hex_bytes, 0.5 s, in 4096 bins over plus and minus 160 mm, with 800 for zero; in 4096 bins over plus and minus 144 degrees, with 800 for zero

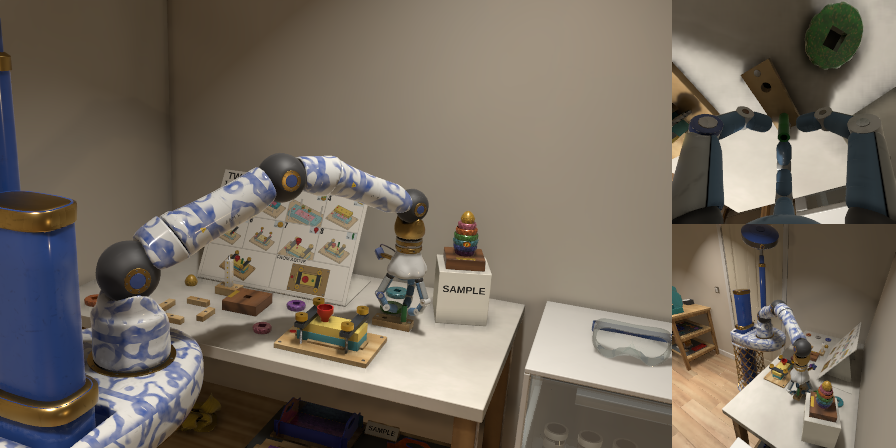R 183 667 1529, 0 100 0, 98 0 19, 31, tips 0 -23 132, 20 12 132, -20 12 132. Base. Camera 708, 1 29 96, 100 -4 0

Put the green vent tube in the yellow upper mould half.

7FA800817800800800D9D8008328047CE7E98008357E5800800800800
